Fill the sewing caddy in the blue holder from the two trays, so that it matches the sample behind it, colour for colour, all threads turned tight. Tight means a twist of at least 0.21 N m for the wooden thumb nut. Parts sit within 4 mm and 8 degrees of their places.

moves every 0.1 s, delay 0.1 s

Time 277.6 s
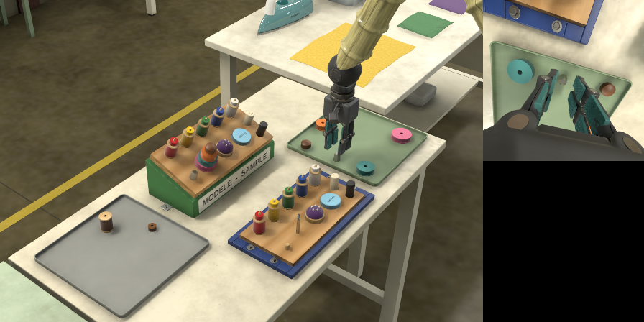C537 R563783651500600500423500563030e603618615

hold
R500499500
hold
hold
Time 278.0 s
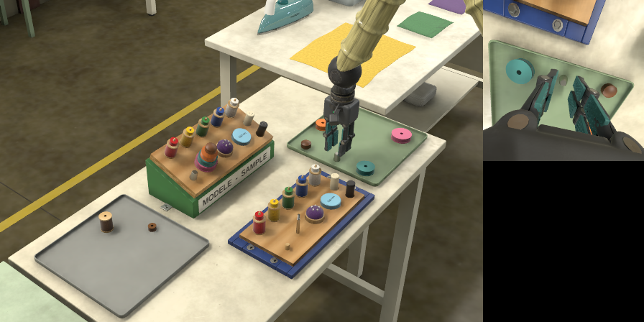C537 R563784652500600500422500563030e603619615

R500506499
R500512499e491508503
R500515500
R500514500
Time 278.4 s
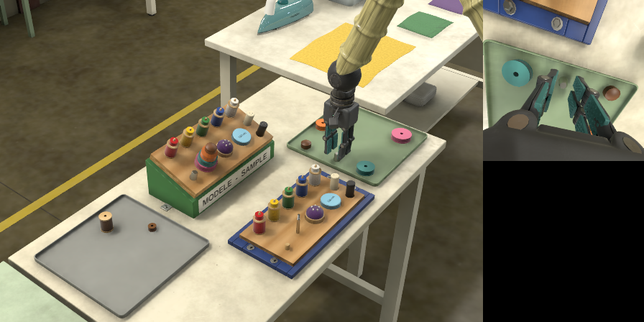C537 R563787651500600500422500563030e601621616

R500510500
R501505499
R500502499
hold
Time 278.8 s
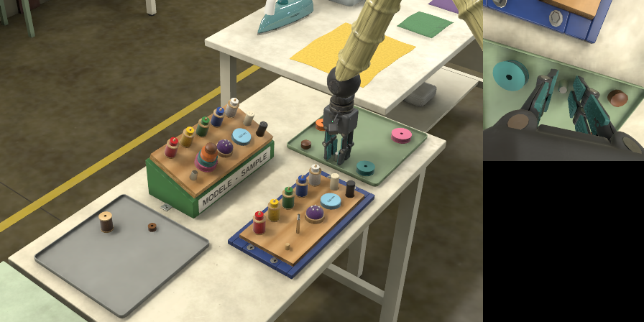C537 R563792652500600500422500563030e599624618

hold
R500499499500500500470
hold
hold
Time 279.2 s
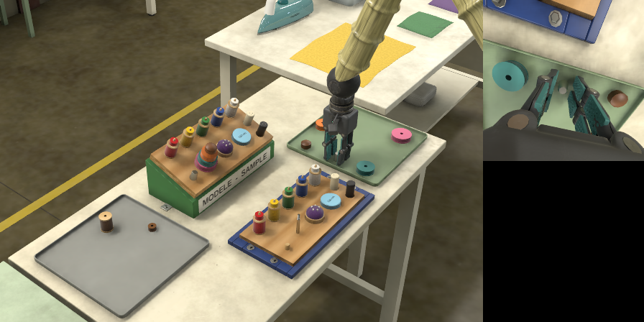C537 R563792652500600500422500563024e599624618

hold
R500499500
R500493500
R500486499
